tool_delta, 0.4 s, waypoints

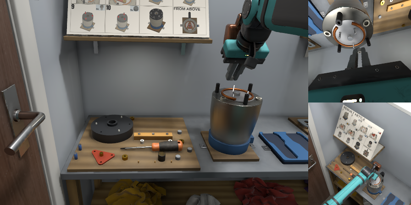R 248 195 662, -3 86 51, -100 -1 -4, 12. Base. Camera 451, 1 41 91, 100 -3 0

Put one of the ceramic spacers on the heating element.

R492479521501501501497 B500500500
